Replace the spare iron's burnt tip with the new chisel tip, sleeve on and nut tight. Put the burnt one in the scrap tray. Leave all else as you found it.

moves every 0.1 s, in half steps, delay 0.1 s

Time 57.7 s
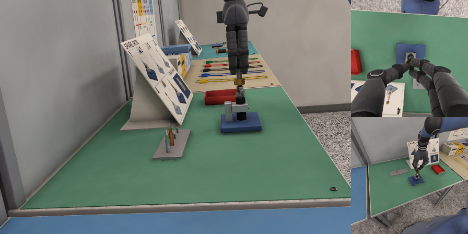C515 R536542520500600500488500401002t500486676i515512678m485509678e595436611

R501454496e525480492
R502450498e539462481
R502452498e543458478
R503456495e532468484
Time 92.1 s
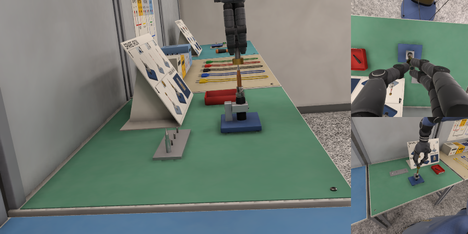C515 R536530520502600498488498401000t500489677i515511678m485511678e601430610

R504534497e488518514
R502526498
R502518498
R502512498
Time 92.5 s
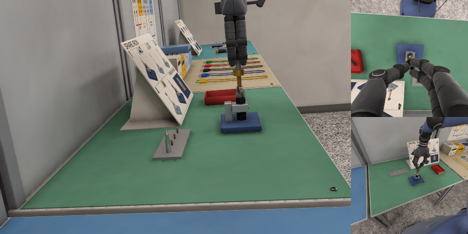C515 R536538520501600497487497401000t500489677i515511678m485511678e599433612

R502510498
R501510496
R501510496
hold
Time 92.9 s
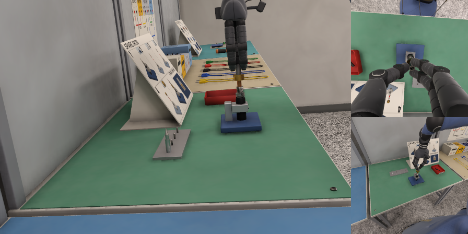C515 R536541520501600497487497401000t500489677i515511678m485511678e597435613

R502500498
hold
hold
hold
R502508498
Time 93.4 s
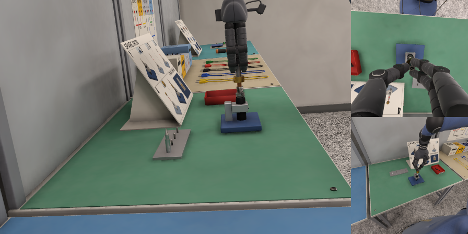C515 R536542520501600497487497401000t500489677i515511678m485511678e597435613

R502518498
R500524498
R502520498
R502510498
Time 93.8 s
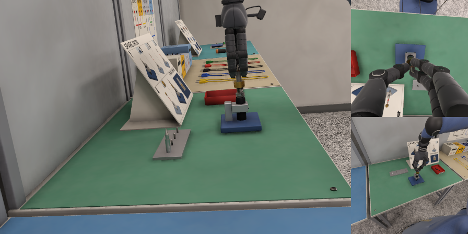C515 R535546520501600497487497401000t500489677i515511678m485511678e595437614

hold
hold
R502498498502498502500
R502498498504498501500t500499500i500501500m500502500
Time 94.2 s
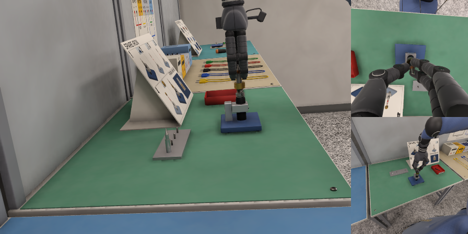C515 R536547520501600497487497401000t500489677i515511678m485511678e594438614

R501498496504498501500t500489500i500509500m500510500
R501498496504494501500t500483500i500515500m500515500e500492490
R502498498502480500500i500515500m500515500
R500498498500460500500
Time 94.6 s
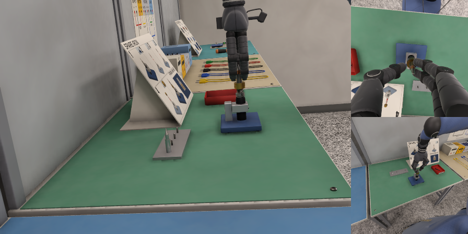C515 R536547520500600500492500400022t500477677i515521678m485521678e594436611

R499498496500434500500i500504500m500504500e508492497
R499498496500414500500
R501496494500404500500e509486492
R499498494500400500500
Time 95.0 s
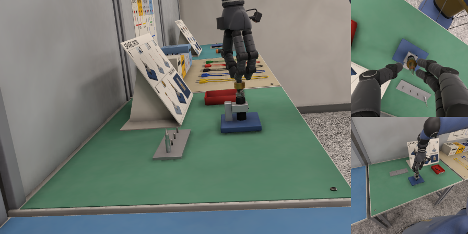C515 R535547520500600500542500409033t500472677i515528678m485527678e595435610

R499498496500402502500e509488492
R501498496500404502500
R501498496500402500500i500499500e511488492
R501498494500402500500
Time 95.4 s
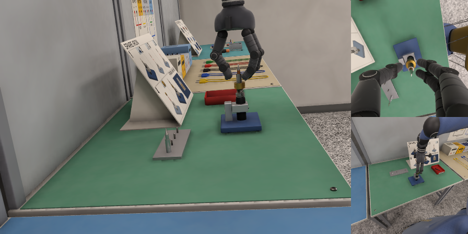C515 R535547519500600500592500460033t500472677i515528678m485527678e597431608

R501496494500402500500e511486492
R503498493500402500500
R503498495500402500500e511486492
R503498495498402500500
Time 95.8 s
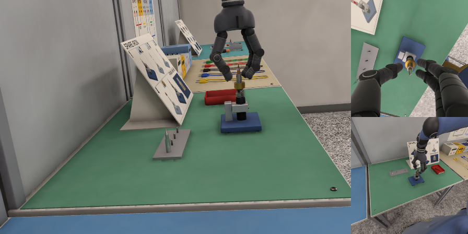C515 R535547519500600500595500531033t500472677i515527678m485527678e598428605

R503496495498404500500e513488492
R503498495500402500500
R503498493500402500500e512486486
R503498495500402500500
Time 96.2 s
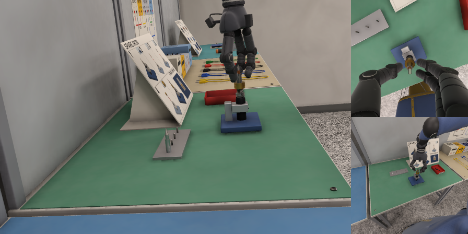C515 R535547518501600500551499586033t500472677i515527678m485527678e601425602

R504498497500402500500e513486492
R504498497498402500500
R503498495498408500500e513488492
R504498497500418500500
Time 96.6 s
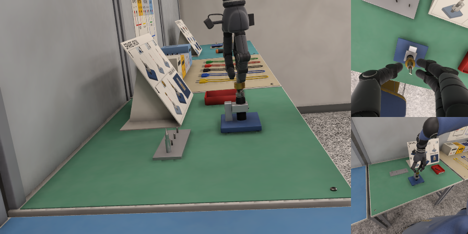C515 R536547518501600500481500598033t500472677i515527678m485527678e603422599

R504504497500432502500
R502516498500450500500
R502524500500464500500
R502524498500468500500e491504497
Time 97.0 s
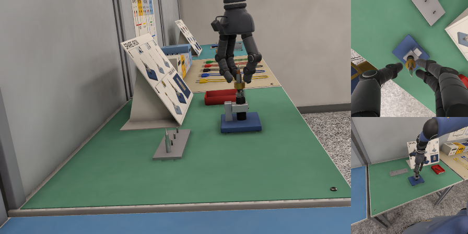C515 R536550518500600500440500580033t500472677i515527678m485527678e604420597

R502518498500474500500e493502497
R502512498500480500500e494502501
R502508498500486500500
hold
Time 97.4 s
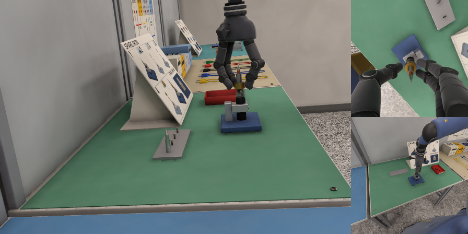C515 R536554518501600500426500568033t500472677i515527678m485527678e603421596

hold
Rt500501500i500499500m500499500
Rt500506500i500495500m500495500
R500498498500502502500
Rt500506500i500495500m500495500
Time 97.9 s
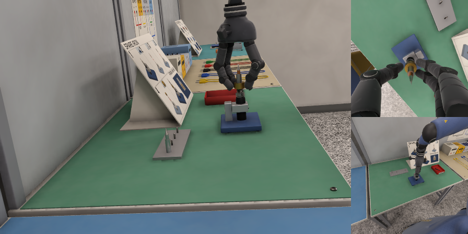C515 R536554518500600500426500567027t500475677i515524678m485525678e602421596

R501498496500502500500t500502500i500495500m500495500
R499498496500504500500t500500499i500495500m500495500
R500498498500506500500i500498500m500499500
R500498498500520500500t500511497i500494498m500494498
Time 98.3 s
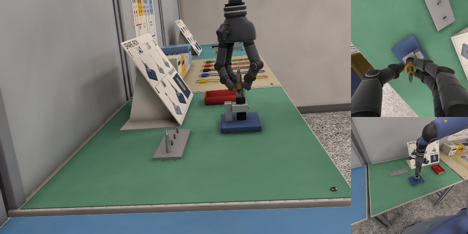C515 R536554518500600500427500569021t500476677i515519678m485521679e602421596

R501498496500540500500t500520493i500489495m500488495
R499498496500568502500t500523491i500486494m500484494e491510510
R499498496500588502500t500519492i500488495m500485494
R500498498500598500500t500521491i500487495m500484494
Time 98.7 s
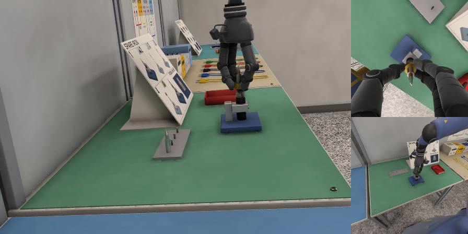C515 R536554518499600500457499590017t500480676i515517677m485520678e601422598

R498498498500600500500t500522490i500485494m500481493e486516513
R500496498502600500500
R500496498502602500500
R500498498500600500500e488518514
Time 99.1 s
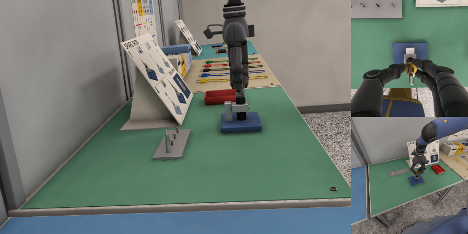C515 R535554518500600501529499596016t500480676i515517677m485520678e598425600

R500496498500600500500
R500496498502600500500e488516512
R500498498502600500500
R502496498500600500500e490516514
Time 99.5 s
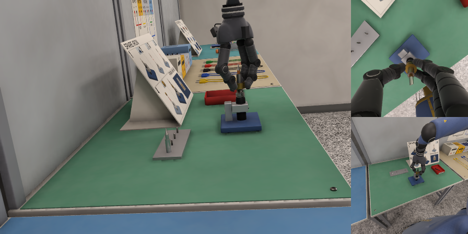C515 R535554518501600501586499551016t500481676i515517677m485520678e596429603

R502496498500598500500
R502498498500600502500
R502498498502600500500e490518514
R501496496500600500500
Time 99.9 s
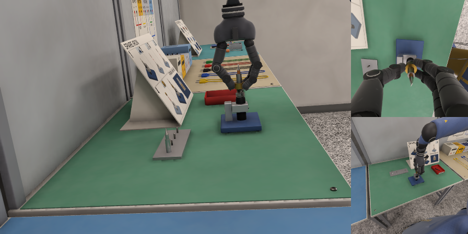C515 R535554519500600500598500480016t500481676i515518677m485520678e594432606

R501496496500600500500e492516512
R499498496500600500500
R499498496502598500500e490516512
R499496496500598500500
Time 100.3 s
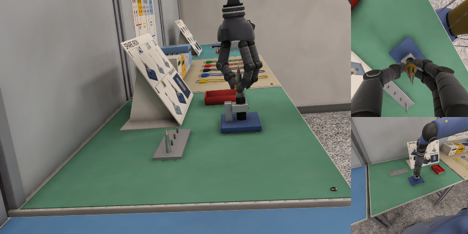C515 R535554519501600500559499420016t500481676i515518677m485520678e592435609

R499496496500596500500e494514511
R499498496500596500500
R501498494502596500500e491514510
R501498496500596500500
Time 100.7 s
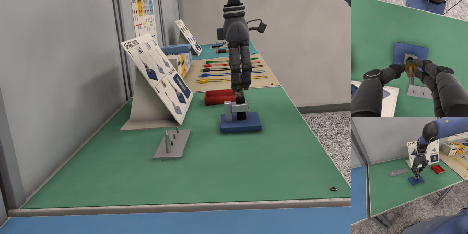C515 R536554519501600500492500400016t500480676i515517677m485520678e590438611

R499498496500594500500e493514509
R499498496500594500500
R499498496502596500500e491512506
R499498496502592500500
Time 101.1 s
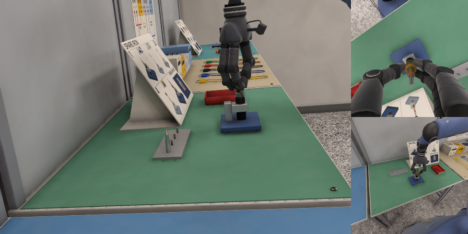C515 R536554519500600499429500429016t500480676i515517677m485520678e589441612

R499498496500584502500e493512507
R500498498500570502500
R500498498500540500500
hold
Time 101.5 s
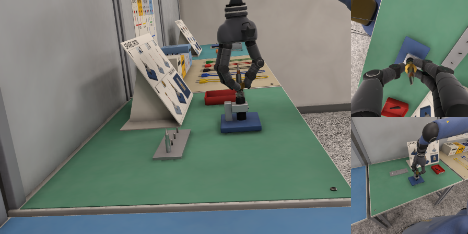C515 R536554518500600500403500477016t500480676i515517677m485520678e587443613

hold
Rt500520491i500487495m500483493
R498496498500496500500t500509497i500494498m500492497
R500496498t500499500i500501500m500501500
R500496498500494502500t500499500i500502500m500502500
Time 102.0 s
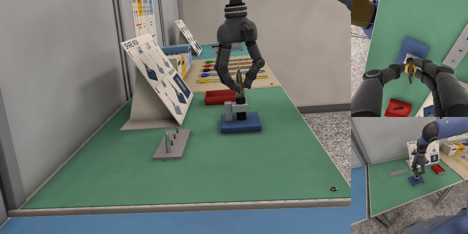C515 R536554518500600500402500479017t500479676i515517677m485519678e587443613

R500496500500478502500t500498500i500503500m500503500
R500496500500458500500t500497500i500504500m500504500e508494499
R500498500500434500500t500496499i500506500m500505500
R500498498500414500500t500496499i500506500m500503500e508490497
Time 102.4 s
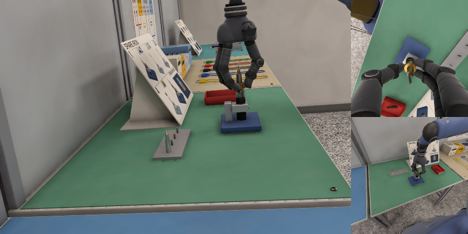C515 R536554519500600499407500464024t500476677i515521678m485523678e588443613

R500498498500406500500t500498500i500504500
R500496498500404500500e507490495
R500498498500406502500
R500498498500406502500e509490494
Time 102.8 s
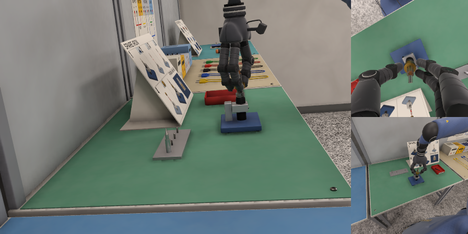C515 R536554519500600499449500414031t500472676i515526678m485526678e589440612

R500498498500404500500
R499498496500404500500e507488493
R500498498500402500500
R502498498500402500500e509488492
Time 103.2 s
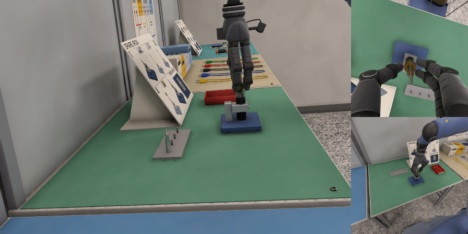C515 R535554519500600500517499401031t500473676i515526678m485526678e591438610

R499498496500402500500
R499498496500402502500e509486490
R499498496500402502500
R501498496500400500500e509486490
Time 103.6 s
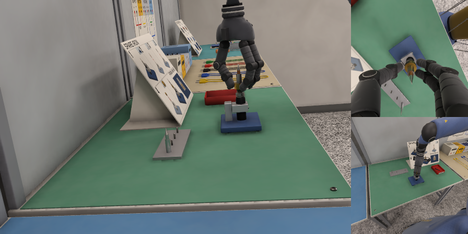C515 R535554519501600500578500438031t500473676i515526678m485526678e592434608

R501498496500398500500
R501498496500400500500e509486490
R501498494500400500500
R501498496500402500500e510486490
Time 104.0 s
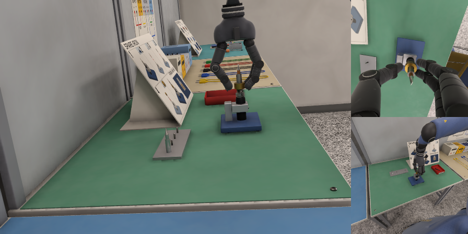C515 R535554518501600501600499507031t500473676i515526678m485526678e594431605

R501498496500402500500
R503496495498402500500e513488494
R503498495498400500500
R504498497500400502500e511488494
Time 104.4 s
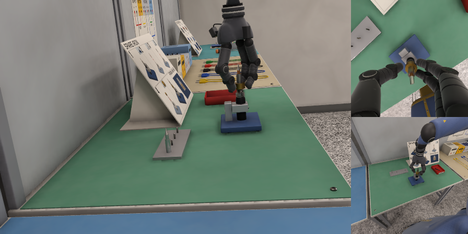C515 R535554518501600501570499572031t500473676i515526678m485526678e596428602

R504498497500400502500e512486490
R504496497500400500500
R504498497500400500500e511488492
R502498500500400500500
